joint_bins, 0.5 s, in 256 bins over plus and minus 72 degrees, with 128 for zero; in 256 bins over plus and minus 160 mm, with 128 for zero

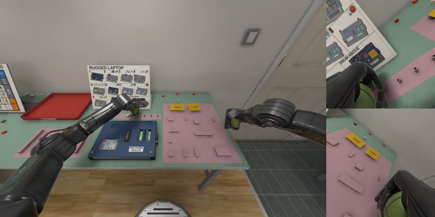R joints 86 79 -85 128 -119 68 -124, 430 -304 909, -1 1 -100, 100 -1 -1, 0, tips 21 44 80, 17 46 124, 6 43 75, -10 41 66, -23 39 59. L joints 59 31 -61 80 37 -69 45, 623 173 793, -1 0 -100, -100 0 1, 0, tips 17 -35 106, 19 -54 108, 7 -44 71, -10 -40 63, -21 -39 57. Torso joints 345. Base. Head 0 42. Camera 106 -1 1320, 74 0 -67, 0 -100 0

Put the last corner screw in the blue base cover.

128 128 128 128 128 128 128 0 128 128 128 128 128 128 128 128 128 128 128 128 128 128 128 129 128 128 129 129 126 128 2 128 128 128 128 128 128 128 128 127 128 127 127 128 127 127 128 128 128 128 128 128
